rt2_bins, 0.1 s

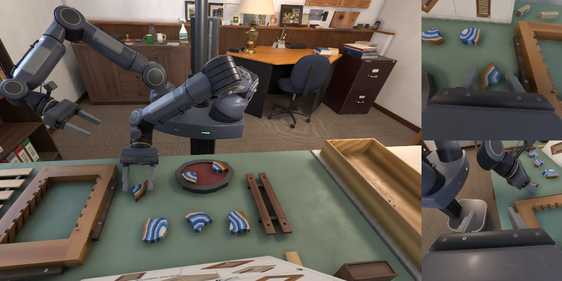R 396 -318 919, -13 82 -55, 99 16 1, 72. L 548 -97 823, 79 16 -59, 20 -98 0, 64. Base. Camera 930 161 1308, -81 -8 -59, -13 99 4

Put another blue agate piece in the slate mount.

0 128 128 128 128 128 128 87 128 128 128 128 128 128 200 128 128 128
